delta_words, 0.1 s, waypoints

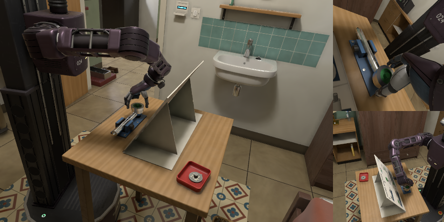R -85 492 884, 0 100 1, -99 0 -15, 69, tips 13 -2 105, 20 80 106, 5 81 105, -8 34 55, -18 33 49. Base. Camera 1356, 4 50 87, 100 -9 0

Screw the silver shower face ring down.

R right 0 ccw 30 close 1t500500500i500500500m500500500r500500500l500500500 B500500500
